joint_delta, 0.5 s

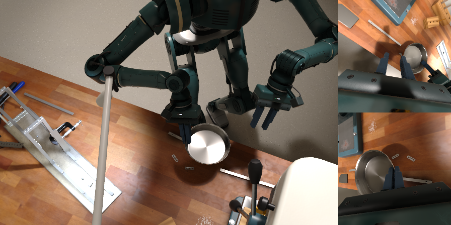R joints 20 65 -22 133 -137 86 88, 436 -316 90, 58 -9 -81, -55 -77 -31, 3. L joints 76 6 -63 88 -119 83 55, 514 -108 184, 34 -45 -83, -36 -87 32, 30. Torso joints 330. Camera 854 -521 1058, -48 17 -86, 37 93 -2

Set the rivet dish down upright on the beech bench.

R284760620501574254586497 L524514521519528531505500
